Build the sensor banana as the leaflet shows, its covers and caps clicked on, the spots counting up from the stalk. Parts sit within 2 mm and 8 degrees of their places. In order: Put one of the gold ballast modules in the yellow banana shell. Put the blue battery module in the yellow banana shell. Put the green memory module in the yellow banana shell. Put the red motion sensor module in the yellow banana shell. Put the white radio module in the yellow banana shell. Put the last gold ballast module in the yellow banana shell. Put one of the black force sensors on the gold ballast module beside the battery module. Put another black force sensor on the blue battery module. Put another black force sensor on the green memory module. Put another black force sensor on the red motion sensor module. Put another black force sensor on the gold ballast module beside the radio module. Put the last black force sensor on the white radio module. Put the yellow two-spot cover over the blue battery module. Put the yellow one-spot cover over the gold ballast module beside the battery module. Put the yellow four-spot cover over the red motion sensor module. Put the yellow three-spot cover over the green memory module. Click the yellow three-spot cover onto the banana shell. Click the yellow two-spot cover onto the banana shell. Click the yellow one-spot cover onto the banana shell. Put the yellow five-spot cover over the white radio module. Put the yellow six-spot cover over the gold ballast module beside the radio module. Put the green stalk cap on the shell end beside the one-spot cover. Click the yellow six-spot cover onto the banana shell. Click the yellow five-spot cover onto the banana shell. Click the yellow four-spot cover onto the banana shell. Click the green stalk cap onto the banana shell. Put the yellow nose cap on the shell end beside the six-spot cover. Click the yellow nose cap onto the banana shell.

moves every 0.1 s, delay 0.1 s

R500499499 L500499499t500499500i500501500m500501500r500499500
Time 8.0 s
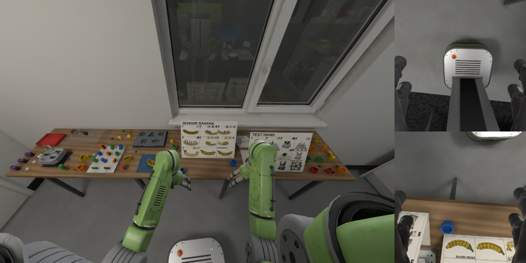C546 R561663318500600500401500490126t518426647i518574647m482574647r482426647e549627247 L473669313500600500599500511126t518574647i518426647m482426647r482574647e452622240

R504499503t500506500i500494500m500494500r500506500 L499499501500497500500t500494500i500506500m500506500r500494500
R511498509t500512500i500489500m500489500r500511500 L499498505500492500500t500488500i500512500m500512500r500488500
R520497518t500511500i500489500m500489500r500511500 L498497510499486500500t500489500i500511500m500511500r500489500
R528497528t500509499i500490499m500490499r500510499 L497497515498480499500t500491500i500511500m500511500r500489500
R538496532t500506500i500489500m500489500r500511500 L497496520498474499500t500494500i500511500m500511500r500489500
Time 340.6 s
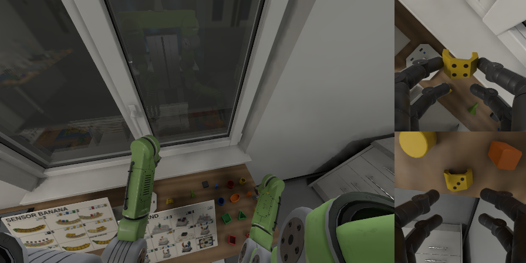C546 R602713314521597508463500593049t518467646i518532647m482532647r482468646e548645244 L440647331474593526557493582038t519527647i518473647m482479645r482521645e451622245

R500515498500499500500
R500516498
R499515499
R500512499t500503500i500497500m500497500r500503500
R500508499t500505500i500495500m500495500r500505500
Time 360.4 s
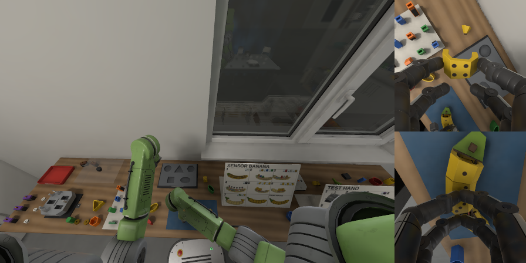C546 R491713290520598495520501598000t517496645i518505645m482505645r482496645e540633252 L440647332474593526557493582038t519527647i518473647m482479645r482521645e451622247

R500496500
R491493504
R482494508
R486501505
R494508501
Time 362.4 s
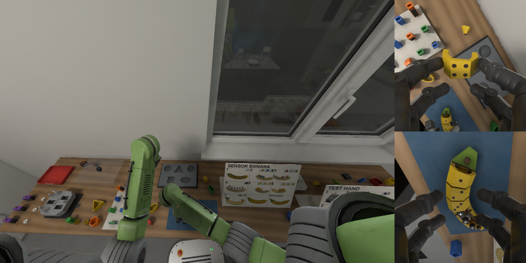C546 R486706292522597494520501598048t518469646i518532647m482532647r482468647e536631254 L440647331474593526557493582038t519527647i518473647m482479645r482521645e452622246

hold
R504496503500505501500
R508494509501511501500
R511495517501518502500
R513497523501523503500i500499500
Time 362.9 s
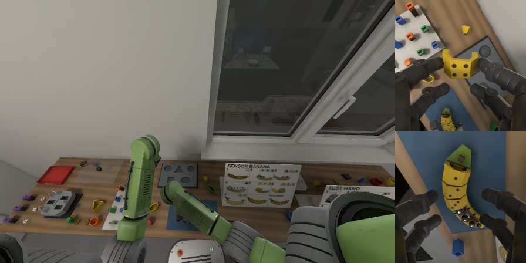C546 R488704295520598493531501595052t518466647i518534647m482533647r482466647e537631254 L440647331474593526557493582038t519527647i518473647m482479645r482521645e452622246

R517500529503529504500
R520503533504533504500 L501500498500499500500
R521504534504535504500 L506504495500495500500
R521505532505535503500 L513509490499491500500
R521504531506535502500 L520516484498486500500
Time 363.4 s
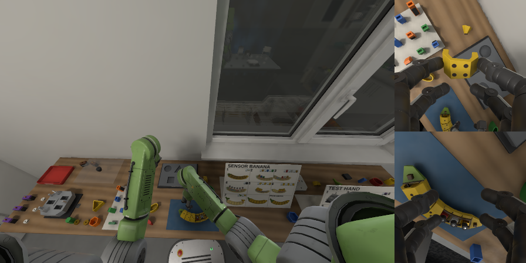C546 R498705312507599489579501561051t518466647i518533647m482533647r482466647e540633258 L442649330473593524552493585038t519527647i518473647m482479645r482521645e452622245

R520504530507535502500 L526521480498482500500
R518502528507535502500 L531526477497479499500
R517501526507535501500 L534529475497478497500t500494498i500507499m500501500r500499500
R516500525507535499500 L536530474497479495500t500493498i500508499
R515500524506535498500 L537532473497482493500i500509498m500502500r500498500
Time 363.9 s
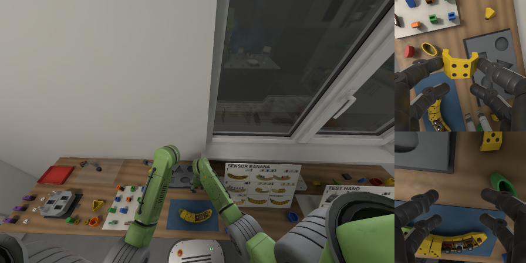C546 R507707328499600499600501498051t518466647i518533647m482534647r482466647e541636260 L457662318469595509518496598038t519526647i518472647m482479645r482521645e453626242

R514499523506535498500 L538532473498484491500i500511497m500502499r500498499e499509493
R513498521507536497500 L538533473498487490500i500510498r500498500
R511498520506535496500 L538533473499491488500i500509498r500499500
R511499519505535496500 L538532474500494486500
R510501517504534496500 L537533475500497484500t500495499i500508498m500499501r500501500
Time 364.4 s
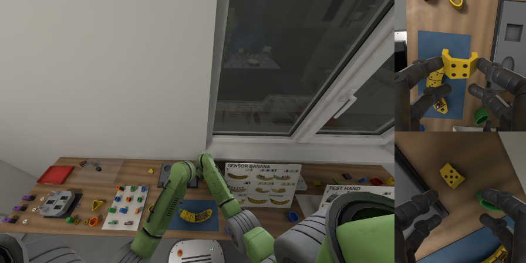C546 R515706341507599508577500436051t518466647i518533647m482534647r482466647e540636266 L479680304485599500493498600038t519526647i518472647m482482644r482519645e452634236

R508503515504533496500 L538534476501499483500m500498501
R506505513503529496500 L538536476501500484500r500502501
R505506509502524497500 L535536478501500485500i500507499
R503507505501518498500 L530534482502500487500
R502507501500512499500 L524531487502500489500r500501500
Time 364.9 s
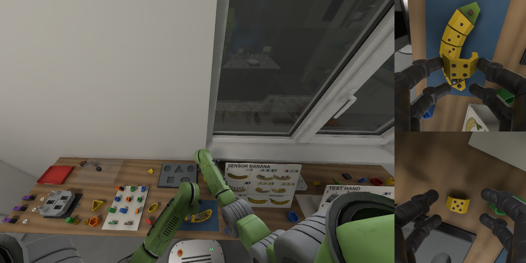C546 R519709348517598506532500405051t518466647i518533647m482534647r482466647e537635274 L499700291510600501491500600038t519526647i518472647m482480645r482521646e446642229

R501504499500506499500 L516525492501500493500t500496499m500499501
L510516496501500496500i500506499m500498501r500501500
L504508498r500501500
Lm500499500
L500500500500501499500
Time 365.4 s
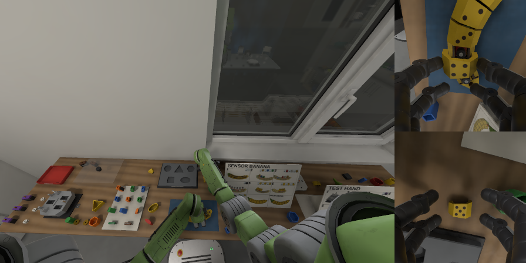C546 R519711348519598504524500403051t518466647i518533647m482534647r482466647e536635275 L505710288518598503490499600038t519526647i518472647m482478646r482522646e445643228

hold
Li500507499
R500501499i500499500m500499500r500501500 Li500507498m500501500r500499500
R499507499501502500500t500504499i500494499m500494499r500506499 L501504500500500499500
R499513499501505499500t500502500i500499500m500498500r500502500 L500510500499500498500
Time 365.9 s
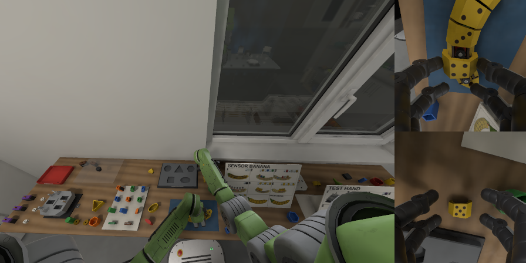C546 R519711348519598505524500403050t518467647i518533647m482533647r482467647e536635276 L505710288519598502491499600038t519526647i518472647m482478646r482522646e445643228

R500517500t500504499i500495499m500495499r500505499 L500512500
R500519500500502499500t500499500i500502500m500502500r500499500 L500511500
R499518499m500502500 L500510500500500500500
R499514499t500501501i500498501m500498501r500502501e498497504 L500509499t500496499i500505499
R500508499t500504500i500496500m500496500r500504500 L500504499t500499500i500502500
